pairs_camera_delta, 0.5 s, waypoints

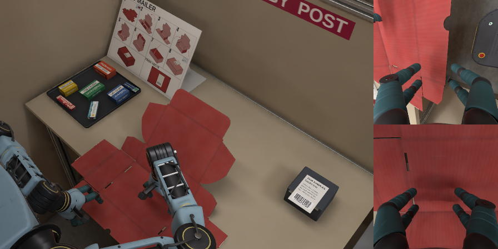R -71 232 1231, 0 66 75, -74 -50 44, 70, tips 19 -43 131, 19 43 131, -19 43 131, -19 -43 131. L -304 257 1220, 32 30 90, -58 81 -7, 55, tips 19 36 131, 19 -36 131, -19 -36 131, -19 36 131. Base. Camera 1919, 0 -65 -76

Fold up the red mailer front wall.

R: position x=+1 y=+16 z=+18 rotation rx=+0.1 ry=+0.1 rz=-0.2 grip=-1 thumb thumb_x=+0 thumb_y=+0 thumb_z=+0 index index_x=+0 index_y=+0 index_z=+0 middle middle_x=+0 middle_y=+0 middle_z=+0 ring ring_x=+0 ring_y=-1 ring_z=+0 | L: position x=+3 y=+13 z=+18 rotation rx=+0.0 ry=-0.1 rz=+0.2 grip=-1 thumb thumb_x=+0 thumb_y=+1 thumb_z=+0 index index_x=+0 index_y=+1 index_z=+0 middle middle_x=+0 middle_y=+0 middle_z=+0 ring ring_x=+0 ring_y=-1 ring_z=+0 | base forward=+0 left=+0 turn_left=+0.0
